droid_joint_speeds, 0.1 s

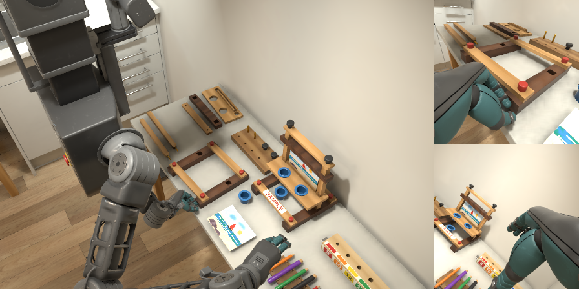R joints -50 26 81 120 111 -76 -50, 236 -562 372, 39 14 -91, 86 30 41, 96, tips 15 -12 123, 21 106 124, 4 106 125, -13 107 122. L joints 1 -4 -82 81 -49 -102 162, 261 -99 26, 60 -24 -76, -36 -93 0, 2, tips 15 -34 124, 16 -59 125, 7 -43 74, -10 -40 66. Torso joints 558. Base. Camera -114 -946 1366, 34 59 -73, 85 -53 -3

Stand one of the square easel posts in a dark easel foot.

[0.00, 0.00, 0.00, 0.00, 0.00, 0.00, 0.00, 0.00, 0.000, 0.000, 0.000, 0.000, 0.000, 0.000, 0.000, 0.000, 0.000, 0.000, 0.000, 0.000, -0.07, 0.01, -0.05, 0.06, -0.06, -0.07, 0.00, 0.98, 0.000, 0.000, 0.000, 0.000, 0.000, 0.000, 0.000, 0.000, 0.000, 0.000, 0.000, 0.000, 0.000, 0.000, 0.000, 0.00]
